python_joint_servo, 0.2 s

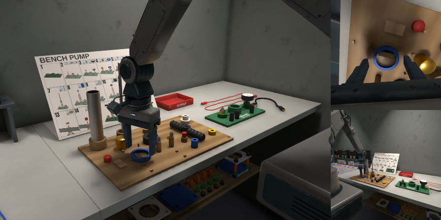R joints -45 49 -19 99 25 36 78, 513 271 36, 0 -1 -100, 92 40 0, 73. Torso joints 543. Base. Camera -61 591 386, 77 -54 -34, -58 -81 0
arm.servo_j([-0.784, 0.860, -0.332, 1.735, 0.428, 0.621, 1.368])
arm.gripper.move(0.073)
torso.move(0.543)
base.move(0.000, 0.000, 0.000)

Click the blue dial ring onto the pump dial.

arm.servo_j([-0.782, 0.864, -0.328, 1.734, 0.429, 0.617, 1.364])
